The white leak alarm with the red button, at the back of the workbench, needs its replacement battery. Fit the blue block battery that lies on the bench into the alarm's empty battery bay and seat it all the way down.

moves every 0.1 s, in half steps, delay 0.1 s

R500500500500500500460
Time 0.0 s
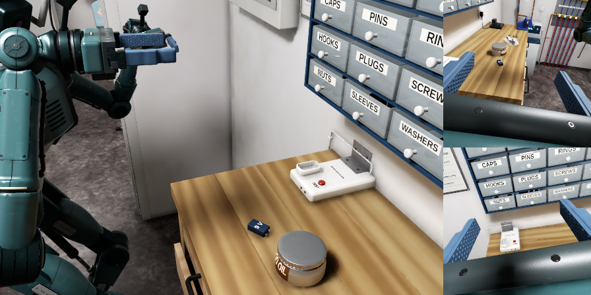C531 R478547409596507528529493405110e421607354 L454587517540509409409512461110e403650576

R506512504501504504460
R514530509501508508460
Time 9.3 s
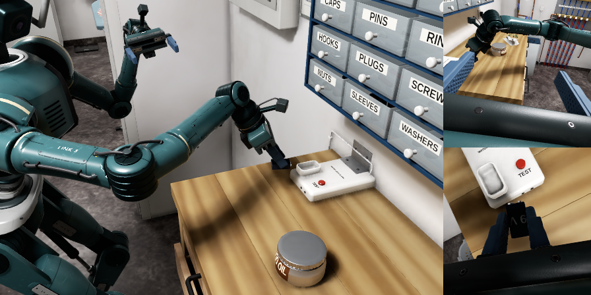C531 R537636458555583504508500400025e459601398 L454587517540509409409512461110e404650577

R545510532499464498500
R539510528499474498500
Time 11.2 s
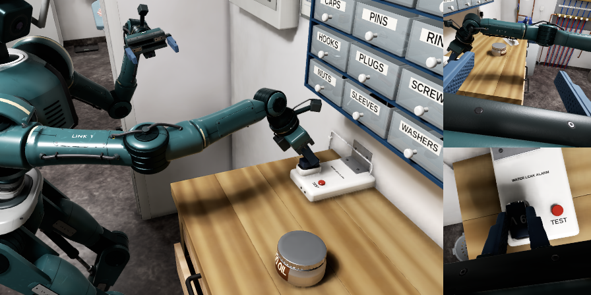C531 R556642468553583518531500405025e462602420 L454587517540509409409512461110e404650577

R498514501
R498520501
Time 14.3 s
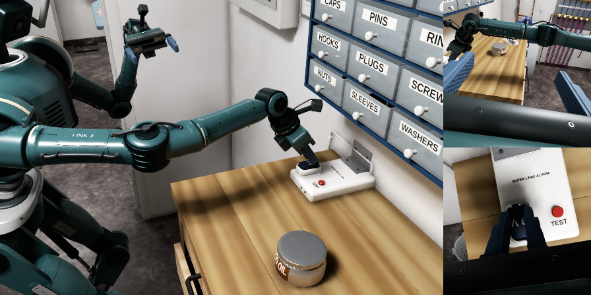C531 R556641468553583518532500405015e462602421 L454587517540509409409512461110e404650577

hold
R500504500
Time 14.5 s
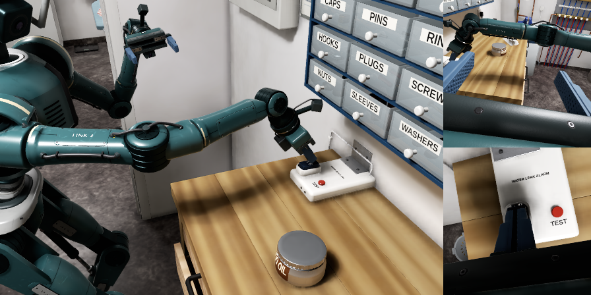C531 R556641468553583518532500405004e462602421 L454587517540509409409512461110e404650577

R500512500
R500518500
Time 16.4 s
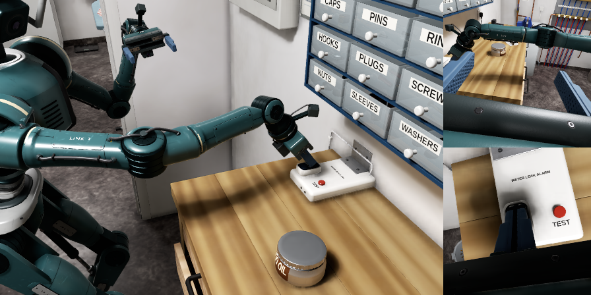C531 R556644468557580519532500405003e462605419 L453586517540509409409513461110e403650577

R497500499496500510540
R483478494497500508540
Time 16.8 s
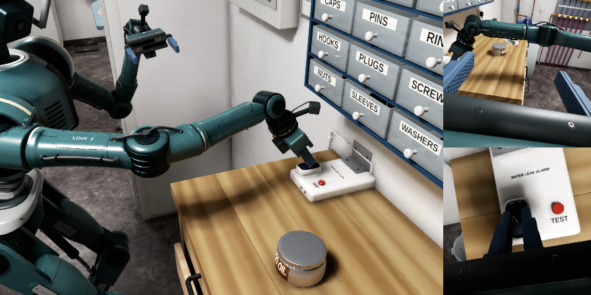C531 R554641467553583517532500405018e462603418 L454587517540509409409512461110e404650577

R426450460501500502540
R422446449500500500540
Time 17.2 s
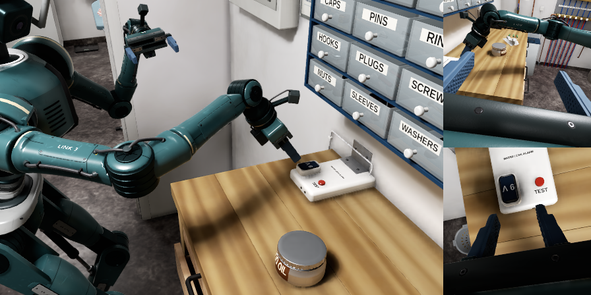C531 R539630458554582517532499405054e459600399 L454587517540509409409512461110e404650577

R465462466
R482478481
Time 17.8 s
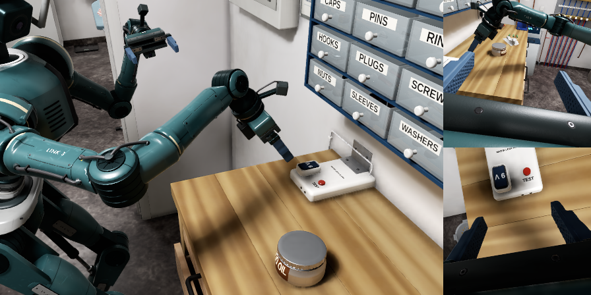C531 R533623452553583518532500405088e455597389 L454587517540509409409512461110e404650577

hold
hold
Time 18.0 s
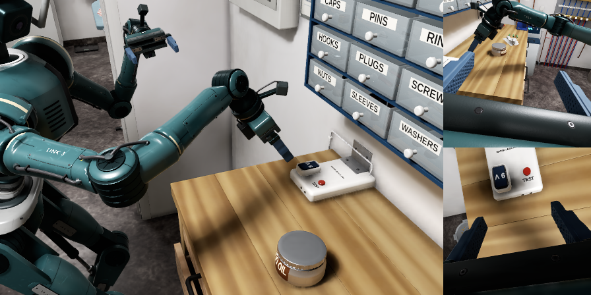C531 R533623452553583518532500405088e455597389 L454587517540509409409512461110e404650577

hold
hold
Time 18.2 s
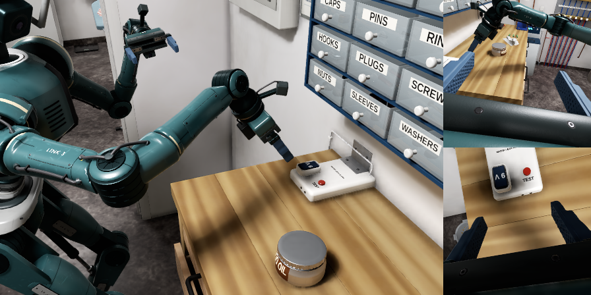C531 R533623452553583518532500405088e455597389 L454587517540509409409512461110e404650577

hold
hold
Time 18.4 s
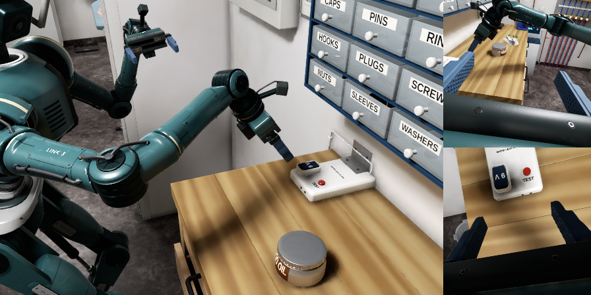C531 R533623452553583518532500405088e455597389 L454587517540509409409512461110e404650577

done
